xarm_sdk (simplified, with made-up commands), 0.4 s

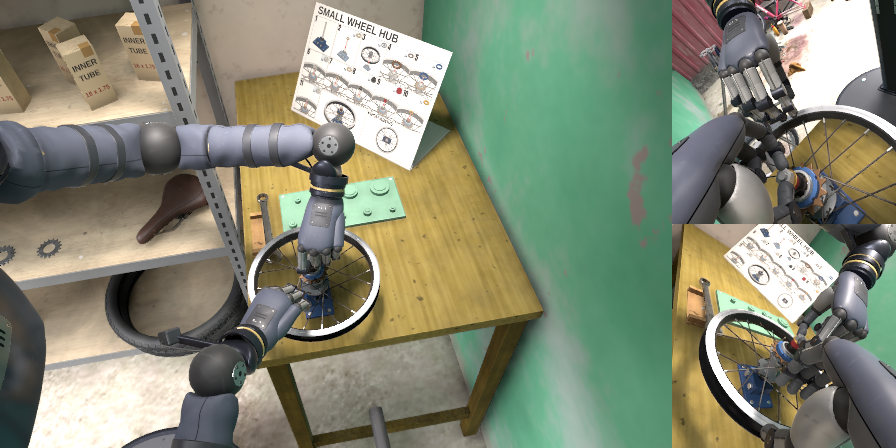R 405 164 115, 18 29 -94, 50 79 34, 40, tips 15 20 124, 21 75 125, 4 74 126, -12 75 122, -27 77 109. L 477 260 128, -9 0 -100, 34 94 -3, 4, tips 17 -33 106, 21 -59 109, 7 -45 62, -10 -43 56, -22 -42 51. Base. Camera 475 -289 897, 6 63 -77, 98 -17 -6
right.set_servo_cartesian([404.7, 164.2, 115.0, 160.1, -0.2, 147.8])
right.set_gripper_position(353)
right.move_thumb(14.8, 19.6, 124.0)
right.move_index(20.9, 74.6, 125.3)
right.move_middle(3.9, 74.3, 125.5)
right.move_ring(-12.4, 75.0, 121.5)
right.move_little(-27.1, 76.9, 109.1)
left.set_servo_cartesian([477.0, 260.0, 127.8, -178.4, -5.2, 159.9])
left.set_gripper_position(34)
left.move_thumb(17.4, -33.2, 106.2)
left.move_index(20.8, -59.2, 108.6)
left.move_middle(6.6, -44.7, 62.4)
left.move_ring(-10.4, -43.3, 55.5)
left.move_little(-22.1, -42.1, 50.5)
base.move(0.0, 0.0, 0.0)

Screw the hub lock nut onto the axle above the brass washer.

right.set_servo_cartesian([404.0, 164.7, 115.2, 160.1, -0.1, 147.8])
right.set_gripper_position(357)
right.move_thumb(14.9, 18.7, 124.3)
right.move_index(20.9, 74.8, 125.2)
right.move_middle(4.0, 74.0, 125.2)
right.move_ring(-12.3, 74.4, 121.5)
right.move_little(-27.1, 77.1, 109.0)
left.set_servo_cartesian([476.1, 260.6, 128.7, -178.3, -5.1, 160.4])
left.set_gripper_position(0)
left.move_thumb(18.2, -37.2, 104.2)
left.move_index(20.8, -55.2, 106.6)
left.move_middle(6.6, -44.8, 62.3)
left.move_ring(-10.7, -43.7, 55.4)
left.move_little(-21.7, -42.1, 50.4)
